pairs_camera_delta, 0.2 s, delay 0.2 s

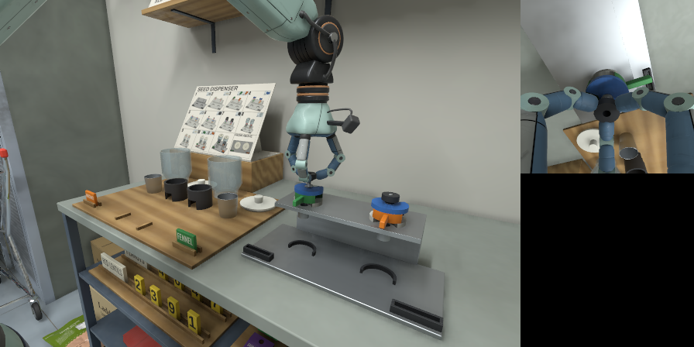R 98 12 529, 1 97 26, -100 3 -8, 22, tips 0 -20 132, 16 9 132, -16 8 132. Base. Camera 311, 0 -96 -26

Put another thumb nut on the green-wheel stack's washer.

position x=+0 y=+10 z=+3 grip=-15 thumb thumb_x=+0 thumb_y=+4 thumb_z=-2 index index_x=-6 index_y=-3 index_z=-3 middle middle_x=+6 middle_y=-4 middle_z=-4 | base forward=+0 left=+0 turn_left=+0.0
